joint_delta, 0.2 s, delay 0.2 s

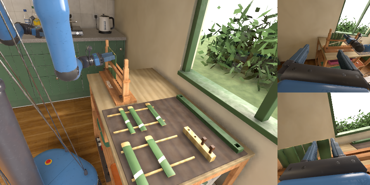R joints -39 4 77 -101 -81 -76, 539 -127 234, 75 -64 16, -64 -76 -5, 46. L joints 50 25 71 83 -107 94, 528 418 294, 54 -83 -14, -84 -55 0, 94. Torso joints 779. Base. Camera -319 -737 589, 78 35 -52, 45 -89 7

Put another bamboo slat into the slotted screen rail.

R463454598622404466500 L500500501500500500500 B500500500
